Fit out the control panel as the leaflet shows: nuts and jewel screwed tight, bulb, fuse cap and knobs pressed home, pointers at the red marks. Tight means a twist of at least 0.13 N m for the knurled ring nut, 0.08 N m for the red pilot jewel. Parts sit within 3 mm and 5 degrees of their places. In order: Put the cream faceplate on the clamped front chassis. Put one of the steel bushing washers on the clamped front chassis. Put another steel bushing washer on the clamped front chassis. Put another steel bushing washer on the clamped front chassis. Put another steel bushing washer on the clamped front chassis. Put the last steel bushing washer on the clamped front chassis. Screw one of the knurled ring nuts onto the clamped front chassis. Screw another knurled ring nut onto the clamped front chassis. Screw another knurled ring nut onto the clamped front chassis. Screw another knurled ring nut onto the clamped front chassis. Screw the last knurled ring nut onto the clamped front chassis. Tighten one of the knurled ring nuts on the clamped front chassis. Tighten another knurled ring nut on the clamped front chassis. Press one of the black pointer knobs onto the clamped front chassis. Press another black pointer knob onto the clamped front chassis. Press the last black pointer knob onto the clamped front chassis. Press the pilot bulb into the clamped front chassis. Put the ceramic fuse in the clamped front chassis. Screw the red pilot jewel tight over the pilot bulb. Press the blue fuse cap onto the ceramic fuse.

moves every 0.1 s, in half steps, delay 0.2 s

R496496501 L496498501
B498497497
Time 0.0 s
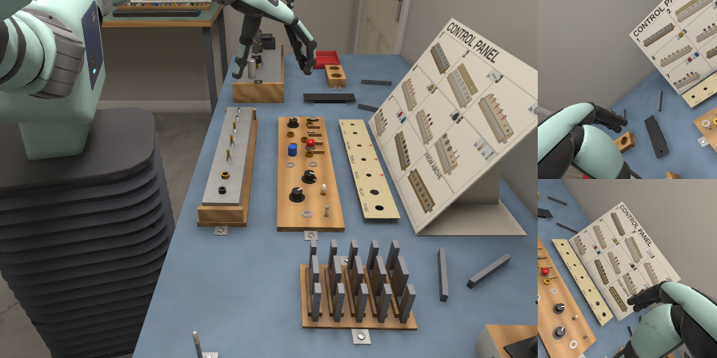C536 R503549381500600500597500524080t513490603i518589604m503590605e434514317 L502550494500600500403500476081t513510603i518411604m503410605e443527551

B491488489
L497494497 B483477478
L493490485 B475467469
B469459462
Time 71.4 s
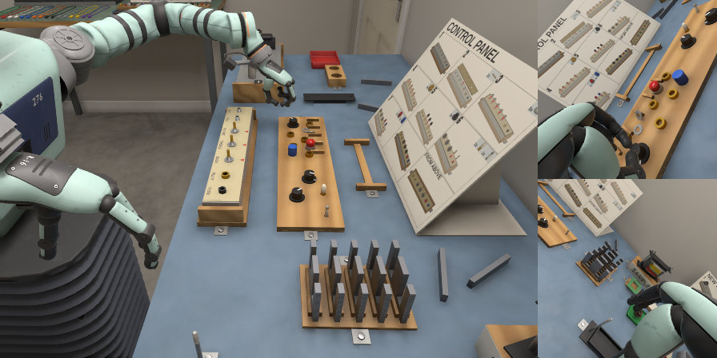C536 R461568312500600500600500499080t513490603i518589604m503590605e371518281 L506603464503600500407503537000t514472590i516454591m506463556e426561520

Lt500496500i500502500
Lt500495500
Lt500498500i500501500
L502498499500498500500t500501500i500498500
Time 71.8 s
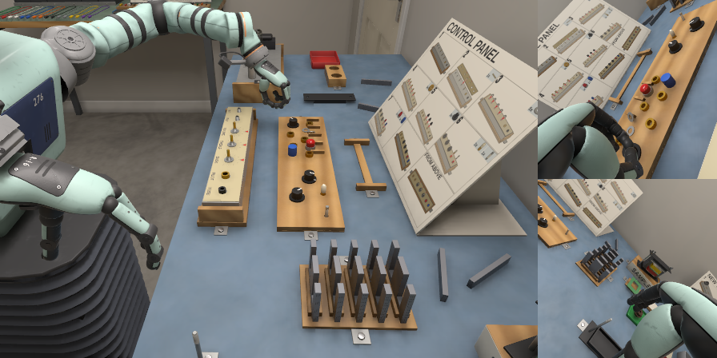C536 R462568312499600500600501499080t513490603i518589604m503590605e371518281 L505603464501600500408501539000t514467591i516457592m506463562e425561521

L511502497501494498500t500508501i499491500
L521506493501488498500t500513499i498485499
L529510492499480498500t499513499i498486499
L538512492499476498500t500509499
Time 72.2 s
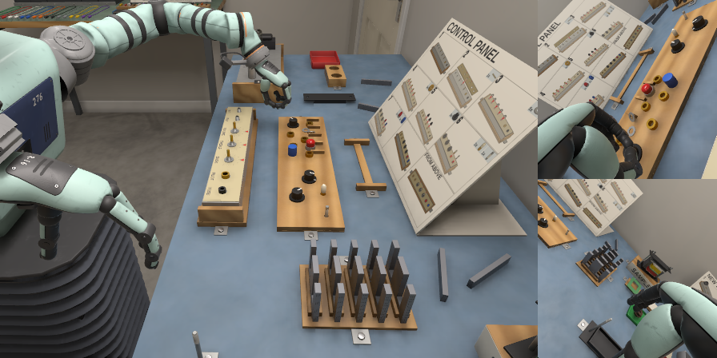C536 R462568312500600500600500499080t513490603i518589604m503590605e371518281 L506604464502600500407502537000t514468591i516454592m506463562e427561520

L541514489499474498500
L541514489499474496500
L540512491501476496500
L534516491501478496500
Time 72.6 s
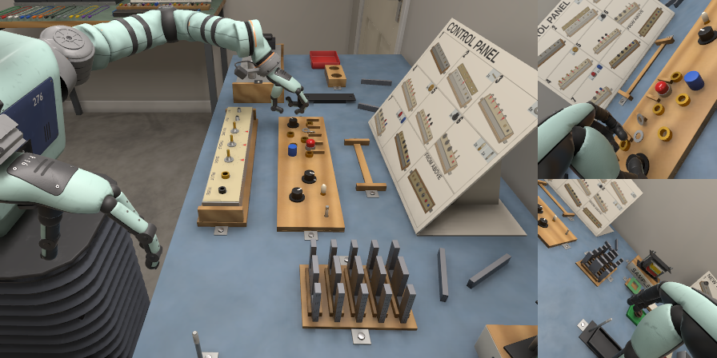C536 R462568312500600500600500499080t513490603i518589604m503590605e371518281 L514607461503600499402503521016t514481591i514440591m506463562e434565516

L527522493499482496500
L516520496499490498500
L504516499
L500508500
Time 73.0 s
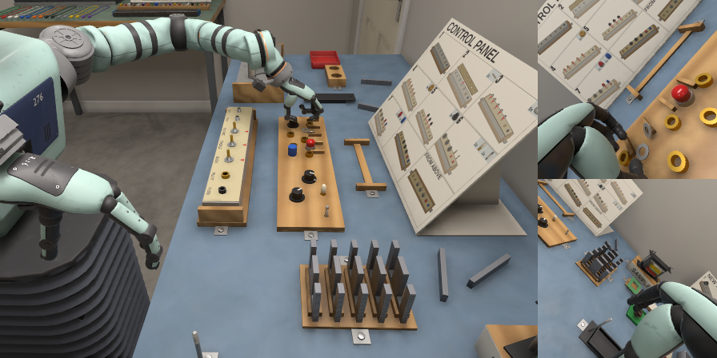C536 R462568312500600500600501499080t513490603i518589604m503590605e371518281 L523611460505600499400505504017t514481591i514440591m506463562e440569510

hold
hold
L498508499502498499500
L498518499
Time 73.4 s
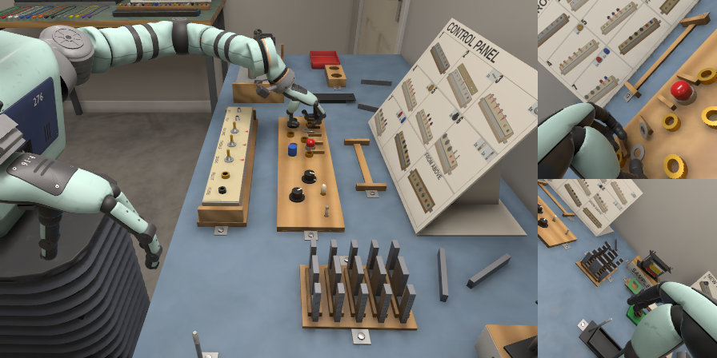C536 R462568312500600500600500499080t513490603i518589604m503590605e370518281 L523614459505600499400505503017t514481591i514440591m506463562e441571510

L500516500
L500510500
hold
hold
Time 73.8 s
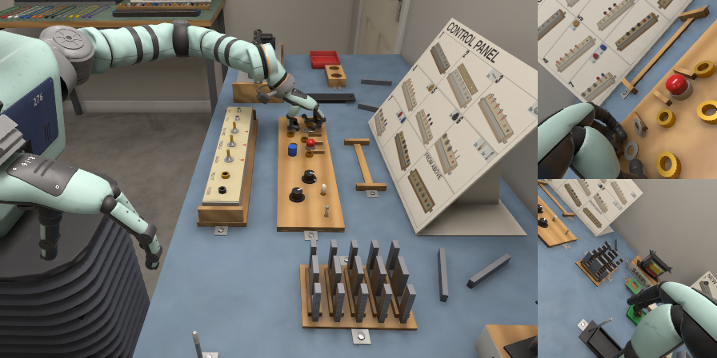C536 R462568312499600500600501499080t513490603i518589604m503590605e371518281 L524617459506600500400506502017t514481590i514440591m506463562e441573509

Lt500501501
hold
Lt500498501i500503500
Lt501496501i501505500
hold
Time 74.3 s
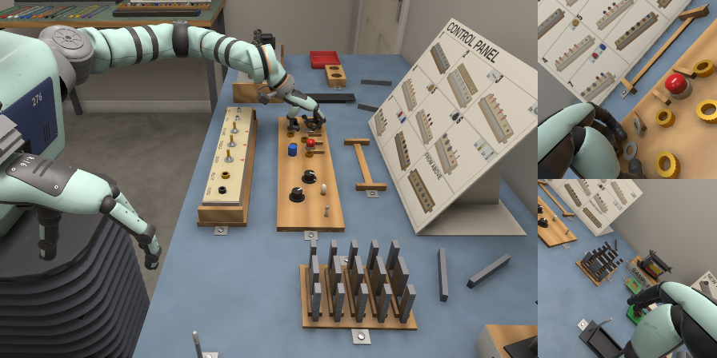C536 R461568312500600500600500499080t513490603i518589604m503590605e371518281 L524617459506600500400506502017t514481590i514440591m506463562e441573509

Li501505500
Lt500497500i500505500
Li500505500
Lt500497500i500505500
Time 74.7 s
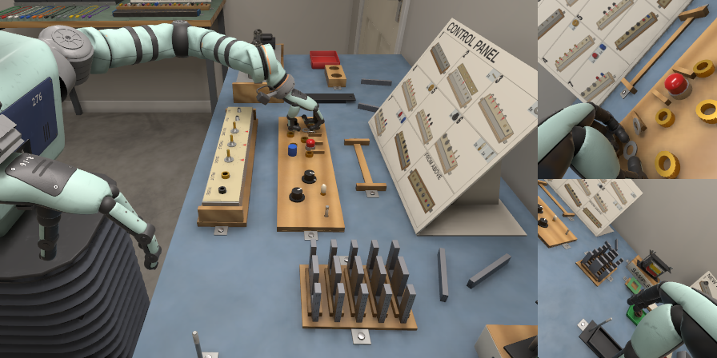C536 R461568312500600500600500499080t513490603i518589604m503590605e371518281 L524617459506600500400506502011t514478590i515446591m506463562e441573509

Lt501497501i501505500
Lt500500501i500501500
L498502501t500498499i500503498m500501499
Lt500497499m500500497
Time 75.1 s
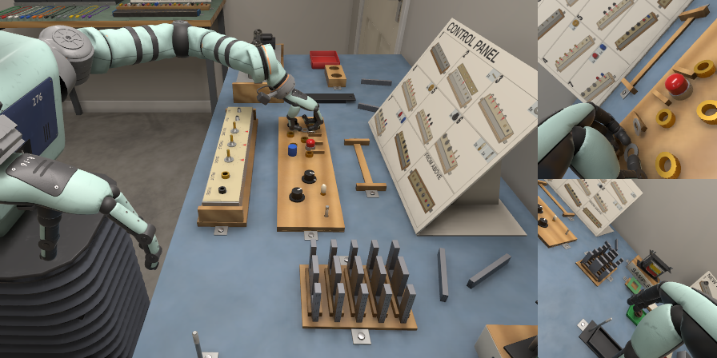C536 R461568312500600500600500499080t513490603i518589604m503590605e371518281 L524617459506600500400506502008t514477590i515450592m506463562e441573509

Lt500496499i501505498
Lm500500497
Lm500500497
hold
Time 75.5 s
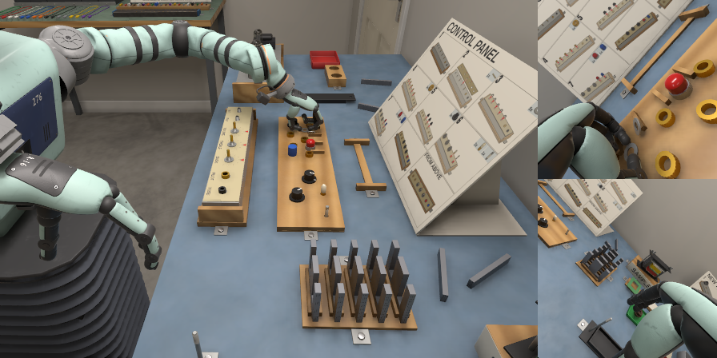C536 R461568312500600500600500499080t513490603i518589604m503590605e371518281 L524617459506600500400506502007t514476590i515449592m506463559e441573509

hold
Lm500500497
hold
hold
hold
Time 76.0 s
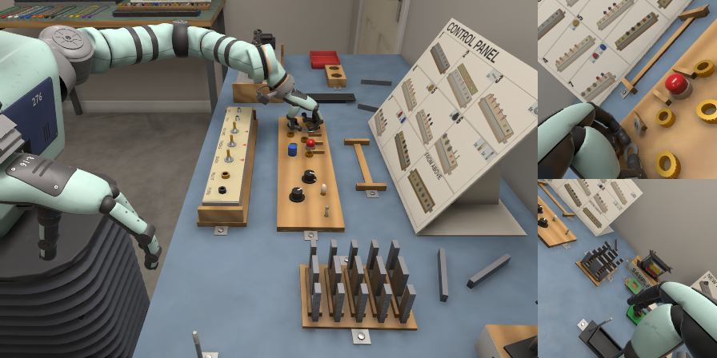C536 R461568312500600500600500499080t513490603i518589604m503590605e371518281 L524617459506600500400506502007t514476590i515449592m506463556e441573509

hold
L498500499
hold
L498496499
L498494501
L498492501
L498486499
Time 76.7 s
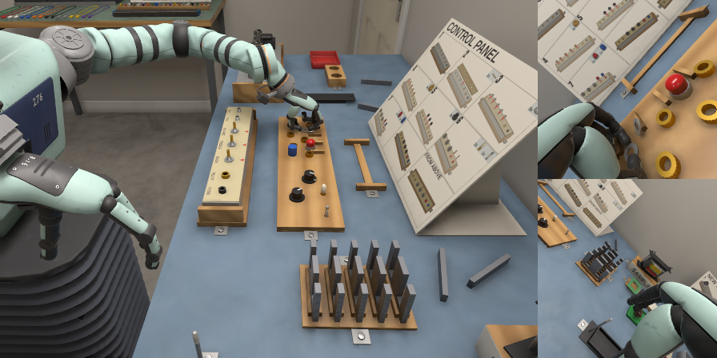C536 R462568312499600500600501499080t513490603i518589604m503590605e371518281 L524617459506600500400506502007t514476591i515449592m506463554e441573509

L498474499
L492464500500502500500
L471452498499512502500
L449444496501524502500
